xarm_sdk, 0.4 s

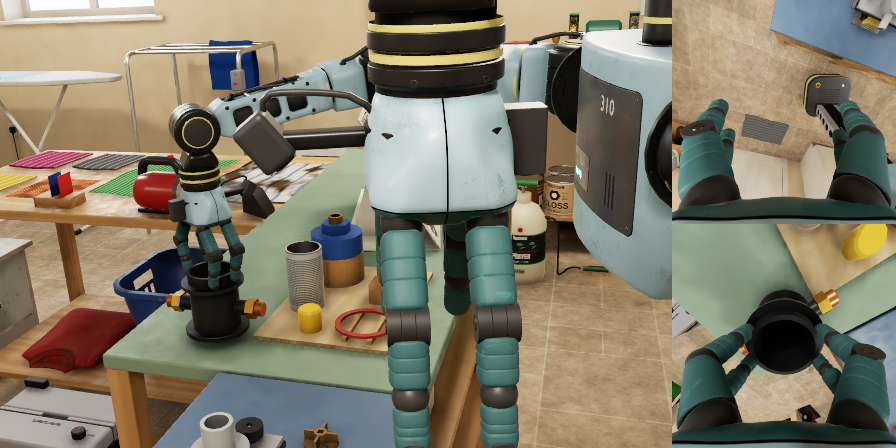R 614 -272 110, 0 0 -100, -64 77 0, 60, tips 19 -37 131, 19 39 131, -19 39 131, -19 -37 131. L 346 453 360, 0 0 -100, 0 -100 0, 112, tips 19 66 131, 19 -66 131, -19 -66 131, -19 66 131. Base. Camera 383 790 548, 3 -94 -33, -100 -1 -5
right.set_servo_cartesian([613.6, -271.5, 109.8, 179.7, -0.1, -140.4])
right.set_gripper_position(457)
right.move_thumb(18.9, -37.5, 130.5)
right.move_index(18.6, 38.8, 131.1)
right.move_middle(-18.6, 38.5, 131.1)
right.move_ring(-18.6, -37.5, 131.0)
left.set_servo_cartesian([345.9, 452.7, 359.7, 179.9, 0.1, 0.0])
left.set_gripper_position(850)
left.move_thumb(18.6, 66.1, 131.1)
left.move_index(18.6, -66.1, 131.0)
left.move_middle(-18.6, -66.1, 131.0)
left.move_ring(-18.6, 66.1, 131.0)
base.move(0.0, 0.0, 0.0)

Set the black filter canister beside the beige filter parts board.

right.set_servo_cartesian([614.2, -269.9, 98.7, 179.8, 0.0, -140.4])
right.set_gripper_position(343)
right.move_thumb(18.4, -25.5, 129.5)
right.move_index(20.1, 19.3, 128.1)
right.move_middle(-17.1, 20.0, 128.6)
right.move_ring(-17.1, -19.0, 128.0)
left.set_servo_cartesian([345.5, 452.9, 359.8, 179.8, 0.1, 0.0])
base.move(0.0, 0.1, 0.0)
